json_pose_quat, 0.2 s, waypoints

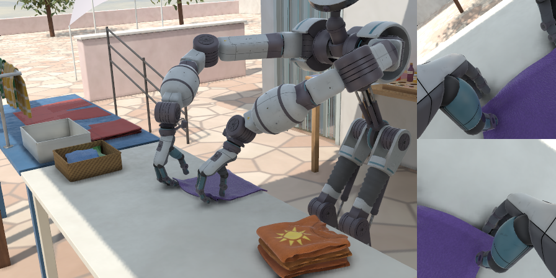R 828 -107 36, -49 7 -87, 87 1 -50, 42, tips 22 27 153, 30 89 154, 6 89 154. L 802 108 29, -4 -4 -100, -100 0 4, 45, tips 21 -25 153, 30 -91 154, 6 -90 154. Base. Camera 1618 1519 747, -47 -83 -30, -86 51 -5
{"right": {"position": [0.828, -0.107, 0.036], "rotation": [0.207, -0.685, -0.681, 0.156], "gripper": 0.042, "thumb": [0.022, 0.027, 0.153], "index": [0.030, 0.089, 0.154], "middle": [0.006, 0.089, 0.154]}, "left": {"position": [0.802, 0.108, 0.029], "rotation": [0.025, 0.708, -0.706, 0.000], "gripper": 0.045, "thumb": [0.021, -0.025, 0.153], "index": [0.030, -0.091, 0.154], "middle": [0.006, -0.090, 0.154]}, "base": [0.000, 0.000, 0.000]}

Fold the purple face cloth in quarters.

{"right": {"position": [0.833, -0.107, 0.037], "gripper": 0.040, "thumb": [0.022, 0.027, 0.154], "index": [0.029, 0.088, 0.154]}, "left": {"position": [0.805, 0.107, 0.030], "rotation": [0.025, 0.708, -0.706, 0.001], "gripper": 0.044, "index": [0.029, -0.090, 0.155], "middle": [0.006, -0.091, 0.155]}}
